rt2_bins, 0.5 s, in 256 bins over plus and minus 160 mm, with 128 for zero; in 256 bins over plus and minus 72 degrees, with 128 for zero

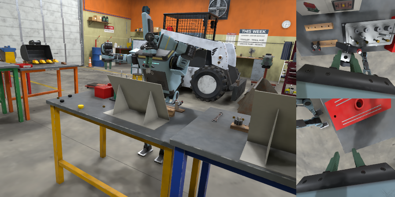R 377 -358 1007, 0 -1 -100, 99 -14 0, 40. L 488 177 1097, 0 1 -100, -31 -95 -1, 26. Base. Camera 1785 1018 1269, -81 -52 -27, -55 83 6

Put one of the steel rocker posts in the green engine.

0 128 128 128 128 128 128 162 143 81 123 128 129 42 255 128 128 128
